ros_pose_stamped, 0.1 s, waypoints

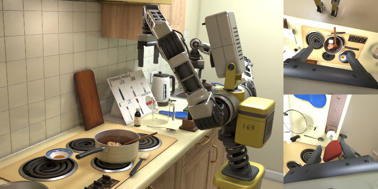R 393 -383 288, 0 0 -100, -86 -50 0, 60. L 368 142 453, 0 0 -100, 0 100 0, 110. Base. Camera -375 1341 673, 52 -81 -25, -83 -55 4
right_pose: {position: {x: 0.3930, y: -0.3829, z: 0.2880}, orientation: {x: -0.867, y: 0.498, z: 0.001, w: 0.001}}
right_gripper: {position: 0.0600}
left_pose: {position: {x: 0.3682, y: 0.1420, z: 0.4528}, orientation: {x: -0.001, y: 1.000, z: 0.000, w: 0.000}}
left_gripper: {position: 0.1100}
base: {forward: 0.0000, left: 0.0000, turn_left: 0.000}

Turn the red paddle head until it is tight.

right_pose: {position: {x: 0.3924, y: -0.3824, z: 0.2880}, orientation: {x: -0.928, y: 0.372, z: 0.001, w: 0.001}}
left_pose: {position: {x: 0.3691, y: 0.1427, z: 0.4523}, orientation: {x: -0.001, y: 1.000, z: 0.000, w: 0.000}}
base: {forward: -0.0001, left: 0.0000, turn_left: 0.000}
